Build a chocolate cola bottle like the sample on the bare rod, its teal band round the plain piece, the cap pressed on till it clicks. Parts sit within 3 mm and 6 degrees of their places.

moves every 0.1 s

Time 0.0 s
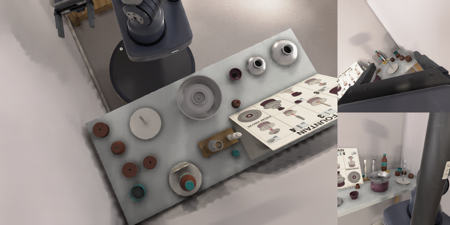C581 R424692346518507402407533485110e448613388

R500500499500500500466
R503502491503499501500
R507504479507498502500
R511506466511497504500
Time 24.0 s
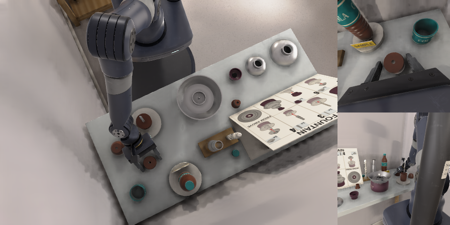C581 R484748239540572443418500443070e466633314

hold
hold
R500499501500499500460
R500500501500499500460
R499500501500500499460
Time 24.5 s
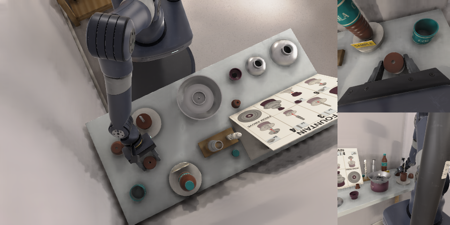C581 R484748239540572443418500442052e466633314

R499499501500500499460
R500499501500500500490
R500499500500500501490
R500493501500500500490
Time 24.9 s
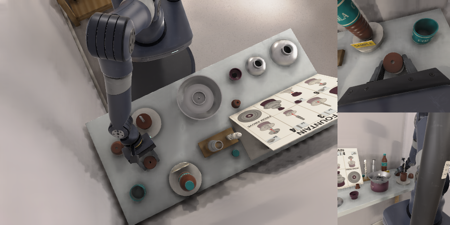C581 R483748239540572444418500442049e466633314

R499481502499500500490
R497468504
R496457506
R496451508501501499500
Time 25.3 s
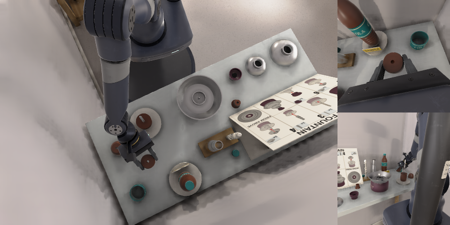C581 R482735240540572443418500442049e466625323

R495450509
R494450511500502500500
R494452513
R493455518500502500500
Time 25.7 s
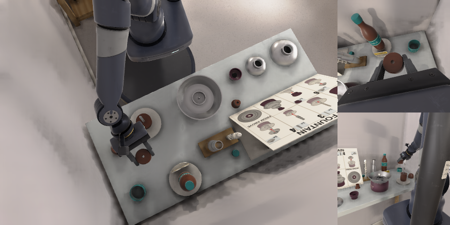C581 R480711246538572442417500445049e469615340

R492458525500502500500
R493463533500502500500
R494467538500502500500
R497476541500502500500
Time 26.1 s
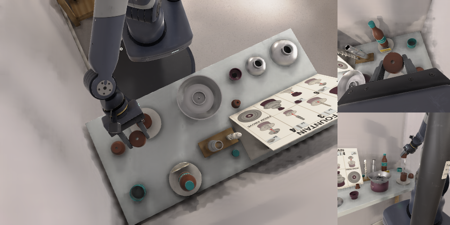C581 R476696261536572441415500448049e472609362

R500486544
R502495541500501500500
R503501530
R502503518
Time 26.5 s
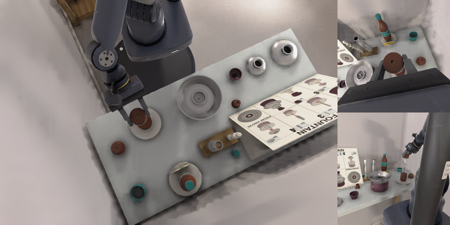C581 R477694276535572440414500449049e477608379

hold
hold
hold
hold
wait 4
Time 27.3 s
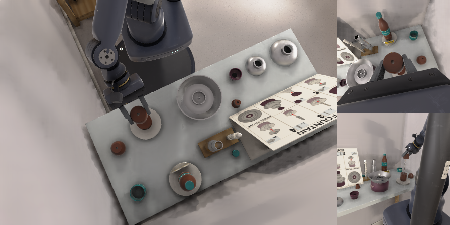C581 R477694277535572440414500449049e477608381

R500505500
R501510500
R501512500
R500513500
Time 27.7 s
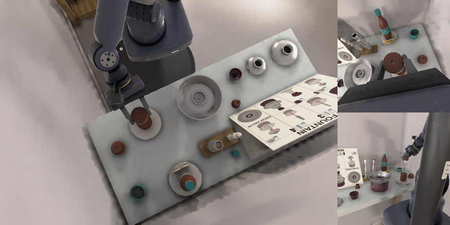C581 R478698277535572440414500449049e476608378

R499518500500501500500
R500526500
R500536500
R500543500
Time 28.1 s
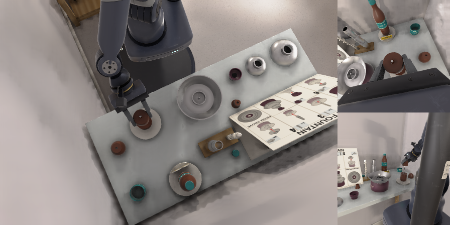C581 R478709277535572440414500450049e474608370

R499544500
R499539501
R500528501
R500517500
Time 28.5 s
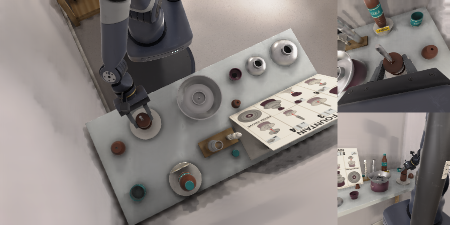C581 R478727277535572440414500450049e469611353

R500507501
R500501501
hold
hold
R500501500501500500521
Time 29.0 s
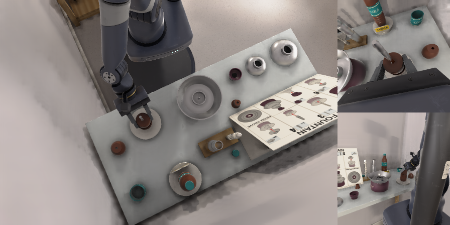C581 R477728277535572440413500450049e468612351

hold
hold
hold
hold
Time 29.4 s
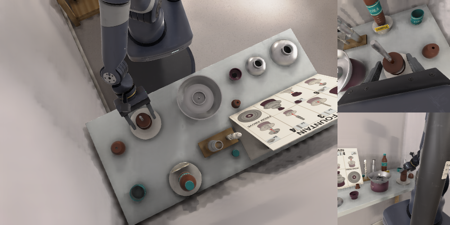C581 R478728277535572440413500450070e468612351

hold
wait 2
R500486500499500500506
R500472499
R500461493
